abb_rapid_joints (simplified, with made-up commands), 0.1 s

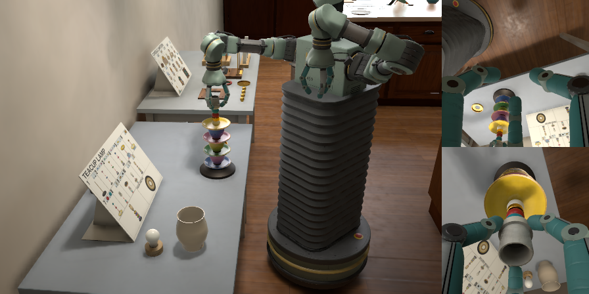R joints 100 28 -85 83 -126 126 110, 553 -153 1056, -1 1 -100, 14 99 0, 35, tips 0 -25 146, 22 12 146, -22 13 146. L joints 124 48 -90 97 -120 144 53, 437 274 1199, 0 0 -100, 57 82 0, 41, tips 0 28 146, 25 -15 146, -25 -15 146. Torso joints 352. Base. Camera 1513 1144 1704, -53 -71 -47, -79 62 -3
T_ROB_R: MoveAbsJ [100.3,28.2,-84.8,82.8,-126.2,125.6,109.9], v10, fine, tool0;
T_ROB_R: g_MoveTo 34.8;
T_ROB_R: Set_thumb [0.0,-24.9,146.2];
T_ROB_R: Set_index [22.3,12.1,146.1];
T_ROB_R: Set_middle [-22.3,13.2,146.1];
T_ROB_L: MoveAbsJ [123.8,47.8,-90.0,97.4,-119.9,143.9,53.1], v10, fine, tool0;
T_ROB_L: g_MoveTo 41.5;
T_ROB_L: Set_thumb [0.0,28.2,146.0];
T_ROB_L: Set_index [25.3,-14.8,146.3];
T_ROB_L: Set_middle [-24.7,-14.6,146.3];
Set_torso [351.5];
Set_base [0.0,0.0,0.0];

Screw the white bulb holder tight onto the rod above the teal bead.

T_ROB_R: MoveAbsJ [100.3,28.1,-84.8,82.7,-126.2,125.8,110.3], v10, fine, tool0;
T_ROB_R: g_MoveTo 20.1;
T_ROB_R: Set_thumb [0.0,-25.8,146.2];
T_ROB_R: Set_index [21.3,12.1,146.1];
T_ROB_R: Set_middle [-21.4,13.2,146.1];
T_ROB_L: g_MoveTo 41.3;
T_ROB_L: Set_thumb [0.0,28.0,145.9];
T_ROB_L: Set_index [25.3,-14.9,146.2];
T_ROB_L: Set_middle [-24.8,-14.8,146.2];
